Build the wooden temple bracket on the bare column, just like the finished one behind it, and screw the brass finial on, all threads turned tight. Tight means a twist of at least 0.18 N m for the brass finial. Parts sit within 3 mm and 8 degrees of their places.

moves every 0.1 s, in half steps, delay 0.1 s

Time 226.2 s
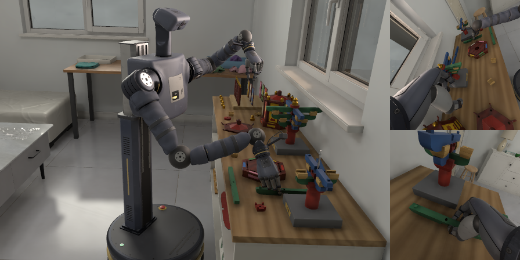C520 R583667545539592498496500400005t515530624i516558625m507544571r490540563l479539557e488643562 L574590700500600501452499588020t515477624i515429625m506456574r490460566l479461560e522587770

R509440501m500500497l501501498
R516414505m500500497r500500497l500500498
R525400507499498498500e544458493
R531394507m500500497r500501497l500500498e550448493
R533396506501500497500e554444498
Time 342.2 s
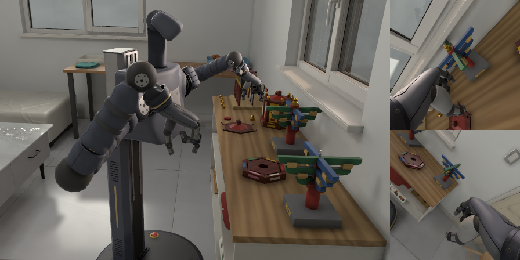C520 R493590460500600500598500521029t515516625i515577626m507543574r490540566l478539559e424605450 L571611673500598519400500499044t515494625i515412625m506457574r490460566l479461559e491599711

L485536602494470500500e428536489
L483538604496468500500e434528487
L483538602496468498500e442526485
L483540600496470498500e450522483
L483544600496470498500e456520483
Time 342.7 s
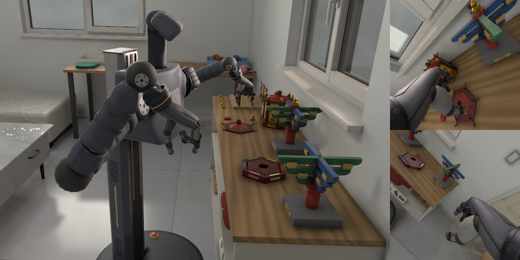C520 R493590460500600500598500521029t515516625i515577626m507543574r490540566l478539559e424605450 L566622701496599512405500470044t515494625i515412625m506457574r490460566l479461559e474607707

L485544600496470498500e464518486
L483546598496470498500e474516488
L483546598496470496500e480518488
L483546598496470496500e486516490
L483546598496470496500e496510494
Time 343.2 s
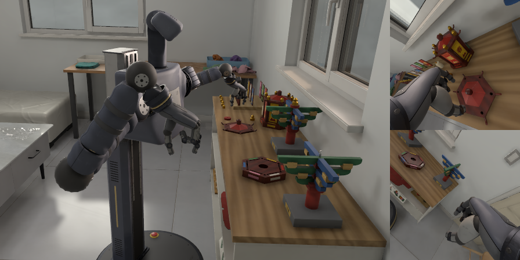C520 R493590460500600500598500521029t515516625i515577626m507543574r490540566l478539559e424605450 L561635729495600506417500444044t515494625i515412625m506457574r490460566l479461559e467611704

L483546598498468496500e500514494
L485544590498470496500
L491528556498482498500
hold
L500498500502500500500
